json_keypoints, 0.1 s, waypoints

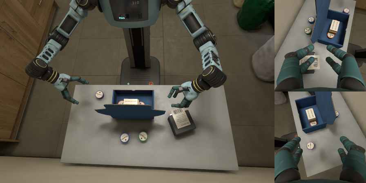R 540 -253 229, 17 56 -81, 95 -30 0, 100, tips 19 -58 131, 19 58 131, -19 58 131, -19 -58 131. L 577 234 230, 18 -56 -81, -95 -31 0, 31, tips 19 24 131, 19 -23 131, -19 -23 131, -19 24 131. Base. Camera 823 116 966, -36 -8 -93, -4 100 -7
{"right": {"points": [519.1, -320.0, 326.5, 482.7, -235.2, 229.1, 597.1, -270.9, 229.0], "thumb": [18.6, -57.6, 130.9], "index": [18.6, 58.4, 131.3], "middle": [-18.6, 58.4, 131.0], "ring": [-18.6, -58.2, 131.1]}, "left": {"points": [555.3, 301.3, 326.5, 553.0, 226.2, 229.6, 601.3, 241.7, 229.7], "thumb": [18.6, 23.7, 131.4], "index": [18.6, -23.2, 131.3], "middle": [-18.6, -23.3, 131.2], "ring": [-18.6, 23.5, 131.1]}, "base": [0.0, 0.0, 0.000]}

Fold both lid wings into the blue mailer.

{"right": {"points": [564.4, -278.0, 335.1, 534.1, -202.6, 235.7, 623.5, -221.3, 236.2], "thumb": [18.6, -41.3, 131.1], "index": [18.6, 44.2, 131.4], "middle": [-18.6, 42.9, 131.1], "ring": [-18.6, -42.7, 131.2]}, "left": {"points": [594.0, 267.4, 337.9, 586.8, 197.6, 238.5, 626.7, 205.1, 238.5], "thumb": [18.6, 18.0, 130.2], "index": [18.6, -16.8, 130.1], "middle": [-18.6, -16.9, 130.0], "ring": [-18.6, 16.9, 130.0]}}
